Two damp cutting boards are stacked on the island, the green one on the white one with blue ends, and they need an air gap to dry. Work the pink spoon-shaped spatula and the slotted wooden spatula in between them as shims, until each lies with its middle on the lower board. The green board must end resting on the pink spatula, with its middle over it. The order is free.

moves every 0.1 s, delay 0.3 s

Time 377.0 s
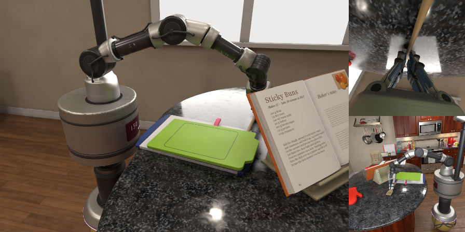C527 R590614494526584548411501546010e500529482

hold
hold
R493500486499500500500
R485500471
R481500463499500499500
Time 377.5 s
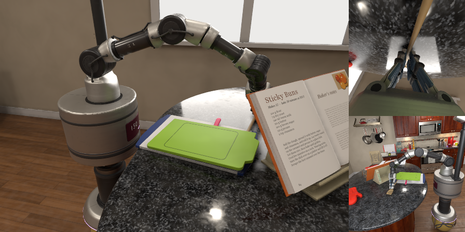C527 R589614492526584548411501546010e499528480

R482500464499500498500
R482501467
R483500467499500499500
R484500469
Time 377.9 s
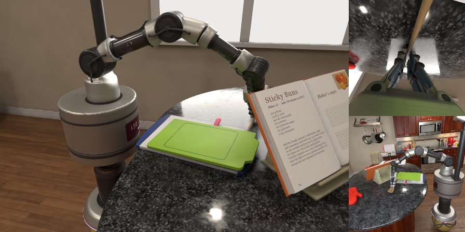C527 R584614483526584547411502546010e497525476

R485500471499500500500
R486500474499500499500
R487500475
R487500475499500500500
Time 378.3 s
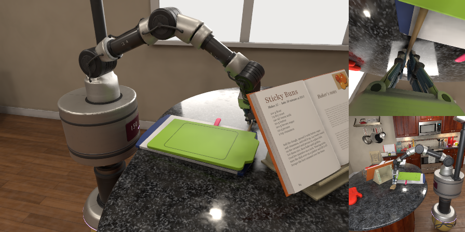C527 R577614469528584546411504546010e492522469

R488500476499500500500
R493500485
R497500495500500500518
hold
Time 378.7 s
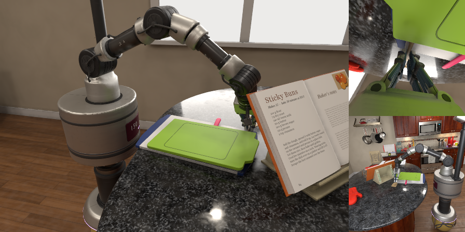C527 R571614458529584545411506546010e489521463

hold
hold
hold
hold
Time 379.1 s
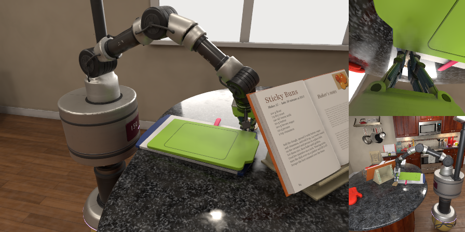C527 R569614454529584545411506546016e488521461

hold
hold
R495487509500499500504
R487475519501498500509
R477475527501497501500
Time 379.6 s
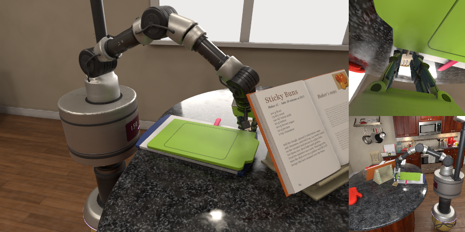C527 R569614454529584545411506546028e488521462

R469488528502496502508
R465498527503496502500
R463502526503495502500
R463507526503495502500
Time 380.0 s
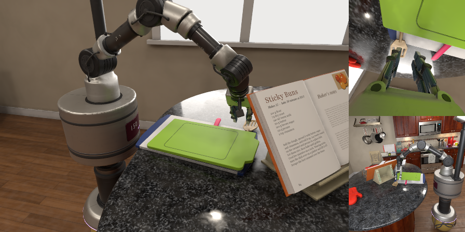C527 R562607463527584547410505543038e484512465

R467510524503496502500
R480508515
R492503506501498501500
hold
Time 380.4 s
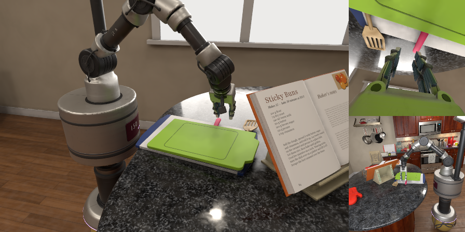C527 R548608474522583552407502538041e478503470

hold
hold
R500506500500500500496
R500513500500500500491
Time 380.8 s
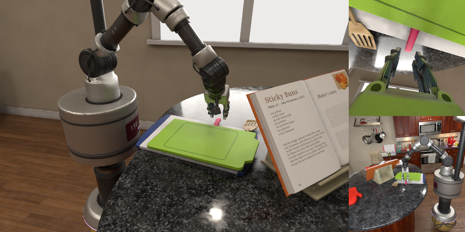C527 R544610476520582553407500536041e477501471

R500516500
R500515500
R500509500
hold
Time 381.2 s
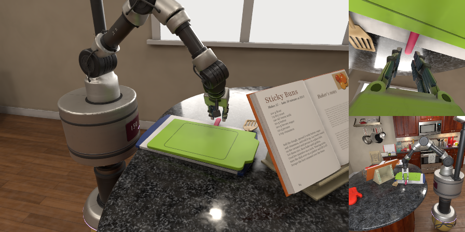C527 R544613476520582553407500536032e478503470

hold
R500499500500500500468
hold
R500500500
hold
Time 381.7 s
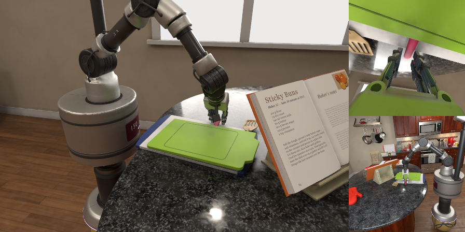C527 R544616476520582553407500536032e480505469

hold
hold
hold
hold
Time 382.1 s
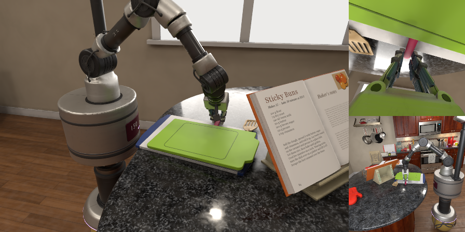C527 R544616476520582553407500536021e480505469

hold
hold
hold
hold
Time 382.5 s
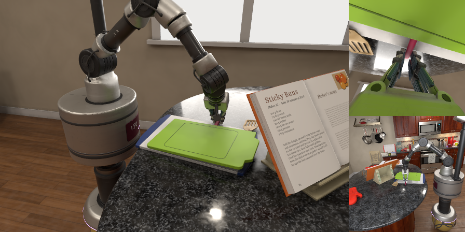C527 R544616477520582553407500536016e480505469

R500492498505500498500
R500484497508501497500
R501481497509503496500
R503485497506507497500
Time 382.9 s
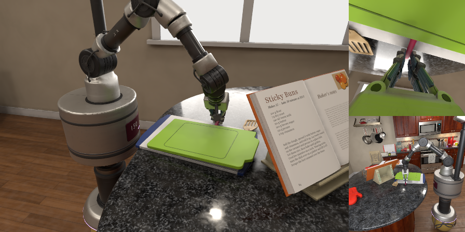C527 R544616477520582553407500536014e480505469

R506491497504512498500
R508497496501515500500
R507503497498514502500
R505508498495509503500
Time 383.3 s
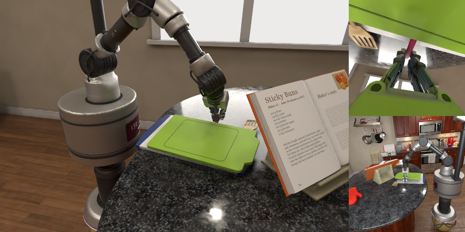C527 R545610475526575561408500540014e478504466

R502512500493505504500
R501514501493502504500
R500509501
R500505500499501501522
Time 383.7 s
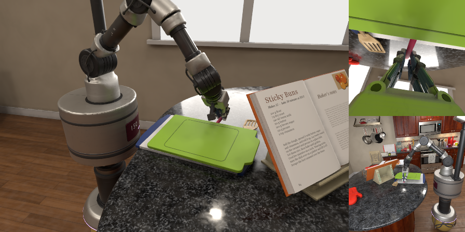C527 R547611474535576554416500555014e476502468

hold
hold
hold
hold
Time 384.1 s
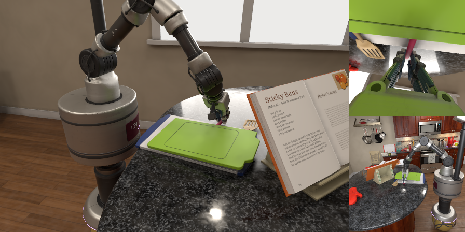C527 R548615474533581548417500556016e478502470

hold
hold
hold
R502479504500500500503
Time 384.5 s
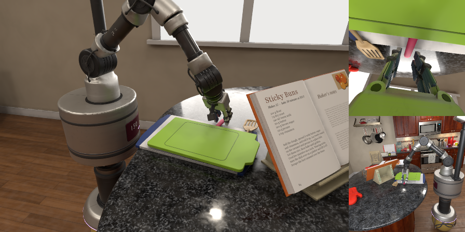C527 R548615474533581548418500557036e478502470

R505458510500500500518
R508448518
R511452523500500500531
R514455526
R514458526
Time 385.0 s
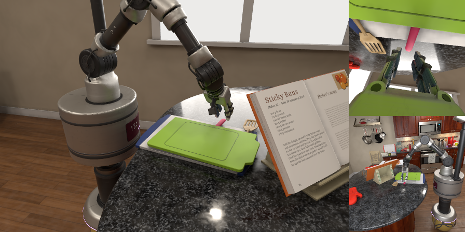C527 R549607476533581548418500557039e475498472

R508473517
hold
hold
hold
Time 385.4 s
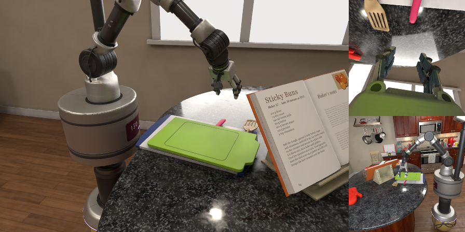C527 R554587486533581548418500557070e469490481

R500500500
hold
hold
hold
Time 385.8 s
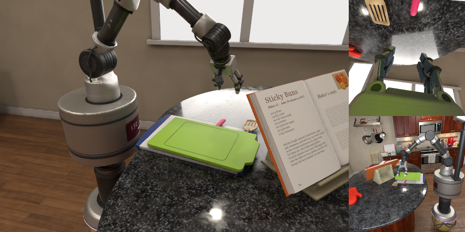C527 R555585488533581548418500557070e468490482

hold
hold
hold
hold
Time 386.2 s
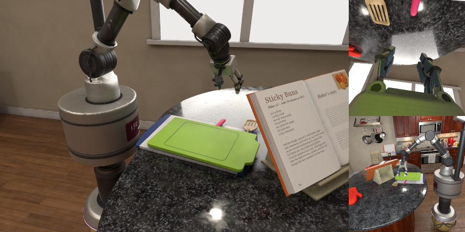C527 R555585488533581549418500557070e468490482

hold
hold
hold
hold
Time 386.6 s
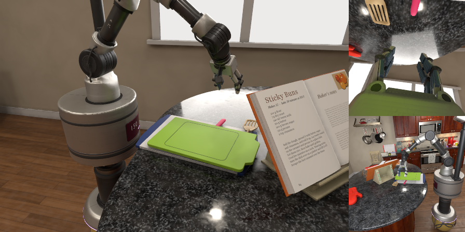C527 R555585488533581549418500557070e468490482

done
